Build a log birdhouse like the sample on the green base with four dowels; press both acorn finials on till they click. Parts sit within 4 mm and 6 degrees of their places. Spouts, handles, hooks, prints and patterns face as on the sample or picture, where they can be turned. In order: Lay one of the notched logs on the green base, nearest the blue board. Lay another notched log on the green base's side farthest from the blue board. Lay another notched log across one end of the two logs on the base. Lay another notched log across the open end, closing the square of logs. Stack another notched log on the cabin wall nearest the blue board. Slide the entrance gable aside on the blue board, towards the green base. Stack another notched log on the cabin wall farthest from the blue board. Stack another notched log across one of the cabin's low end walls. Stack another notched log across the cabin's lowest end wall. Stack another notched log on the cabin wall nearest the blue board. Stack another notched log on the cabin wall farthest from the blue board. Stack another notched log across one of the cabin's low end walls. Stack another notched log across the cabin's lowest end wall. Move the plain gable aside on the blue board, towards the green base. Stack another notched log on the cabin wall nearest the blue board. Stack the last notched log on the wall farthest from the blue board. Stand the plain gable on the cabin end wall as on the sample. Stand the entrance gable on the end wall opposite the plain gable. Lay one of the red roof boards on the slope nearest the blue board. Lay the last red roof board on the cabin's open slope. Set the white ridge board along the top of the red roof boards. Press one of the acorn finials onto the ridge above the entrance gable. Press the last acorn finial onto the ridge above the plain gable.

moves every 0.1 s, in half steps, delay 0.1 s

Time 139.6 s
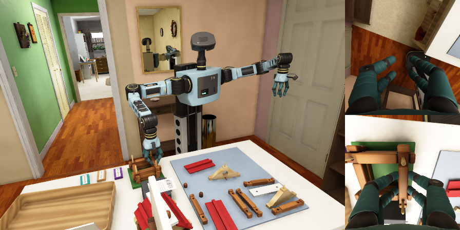C521 R466650476500600500593500536013t518487630i519516631m481516631r481487631e437576545 L668595565500600500420500441027t519522631i519478631m481478631r481522631e665564638

Rt500507497i500486494m500486494r500513494
Rt500499500i500501500m500501500r500499500
Rt500497500i500503500m500503500r500497500
Rt500496500i500504500m500504500r500496500
hold
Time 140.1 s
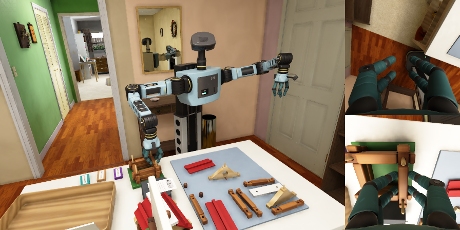C521 R466650476500600500593500536020t518483630i519520631m481519631r481483631e437576545 L668595565500600500420500441027t519522631i519478631m481478631r481522631e665564638

R501500502
Rt500498500r500497500
Rt500498500
Rt500498501
R499496502t500498501
R499486502r500499500
R499470502
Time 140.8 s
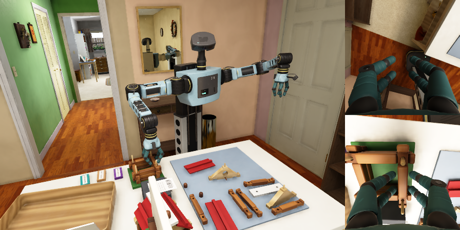C521 R467649476500600500593500536026t518479631i519521631m481521631r481479631e437576545 L668595565500600500420500441027t519522631i519478631m481478631r481522631e665564638

R501440502
R506410500m500501500
R524392496
R540386490
R549398487e515502463
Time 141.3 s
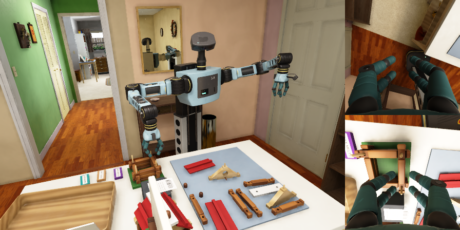C521 R469633475500600500593500536026t518479631i519521631m481522631r481479631e437575545 L668595565500600500420500441027t519522631i519478631m481478631r481522631e665564638

R550414485
R541438488
R527458493
R515476498
hold
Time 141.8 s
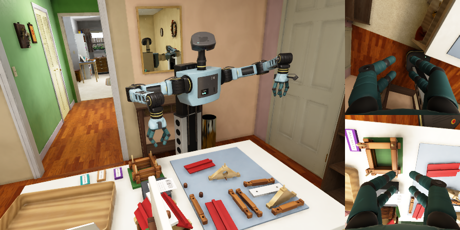C521 R477621473500600500593500536026t518479631i519521631m481522631r481479631e439575539 L668595565500600500420500441027t519522631i519478631m481478631r481522631e665564638

hold
hold
hold
B500500498
B499500492
B499500483
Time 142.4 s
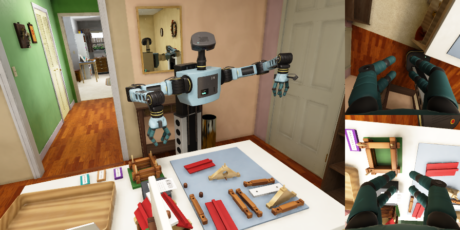C521 R476620473500600500594500535026t518479631i519521631m481522631r481479631e438575540 L667595564500600500419500441027t519522631i519478631m481478631r481522631e666564637

B498499474
B497499466
B496499458
B496499450
B496499444
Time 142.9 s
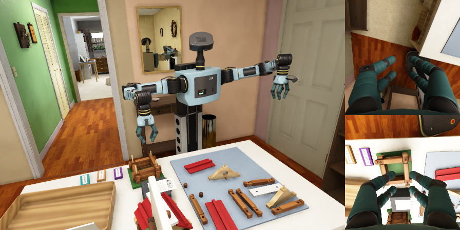C521 R455620485500600500598500522026t518479631i519521631m481522631r481479631e428575556 L658595548500600500412500453027t519522631i519478631m481478631r481522631e666564621

B495499438
R501498502 B494499432
B494499427
B494499423
B494499420
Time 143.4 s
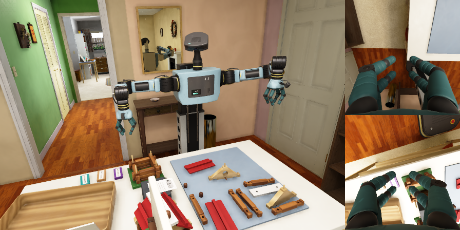C521 R423620513500600500600500496026t518479631i519521631m481522631r481479631e414575589 L634595522500600500403500477027t519522631i519478631m481478631r481522631e661564590

B493499418
B493499418
B493498418
B494498419
B494499420
